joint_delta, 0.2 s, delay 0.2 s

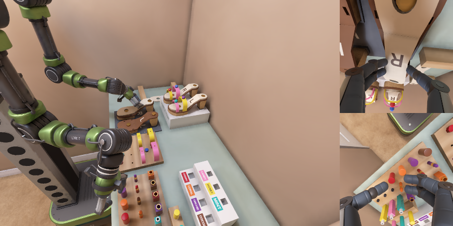R joints 37 -7 115 -41 -103 -103, 302 -473 948, 0 1 -100, 58 81 0, 28, tips 0 -24 129, 12 22 130, -12 22 131. L joints -33 -10 102 -51 -88 -44, 480 118 897, 60 -2 -80, 1 100 -2, 39, tips 0 29 144, 12 -26 145, -12 -28 146. Torso joints 735. Base. Camera 389 -747 1539, 25 72 -64, 96 -29 5

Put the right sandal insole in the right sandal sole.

R500500501500500500500t500500500i500500500m500500500 L512519508511461445485t500485496i500510498m500513497 B500500500
